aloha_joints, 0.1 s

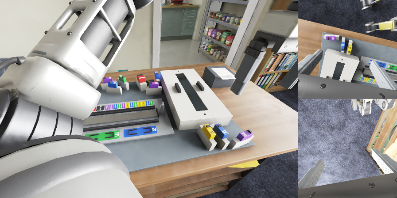R joints 10 121 17 111 -50 101 -153, 298 -358 301, 0 0 -100, 0 100 0, 110. L joints 122 25 -96 91 -60 98 -53, 412 77 265, -3 1 -100, -87 49 3, 110. Torso joints 378. Base. Head 49 40. Camera 96 64 411, 51 58 -64, 75 -66 0
[2.128, 0.431, -1.673, 1.583, -1.042, 1.718, -0.923, 1.00, 0.167, 2.118, 0.297, 1.945, -0.881, 1.762, -2.662, 1.00, 0.378, 0.000, 0.000, 0.000, 0.850, 0.699]

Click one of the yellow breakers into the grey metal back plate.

[2.066, 0.476, -1.643, 1.638, -1.100, 1.713, -0.610, 1.00, 0.168, 2.117, 0.295, 1.947, -0.883, 1.761, -2.662, 1.00, 0.378, 0.000, 0.000, 0.000, 0.848, 0.699]
